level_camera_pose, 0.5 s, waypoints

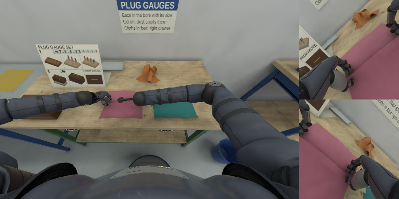R -67 579 385, 0 100 1, -7 -1 100, 4, tips 16 41 120, 23 60 123, 6 62 123, -10 40 63, -21 39 56. L -290 578 387, 0 100 1, -11 1 -99, 16, tips 16 -34 123, 23 -65 125, 6 -64 124, -10 -42 59, -22 -41 54. Base. Head 0 54. Camera 1493, 0 81 58, 100 0 0
R483645346500600501493499600004t500500500i500500500m500500500r500500500l500500500 L427645347500600501489501401016t500500500i500500500m500500500r500500500l500500500 B500500500 E500500

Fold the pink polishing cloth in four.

R483645346500600501493499600000t501511497i499492498m499492498r500500496l500501496 L427645347500600501489501401000t502478492i499512497m499511496r499499497l500499498
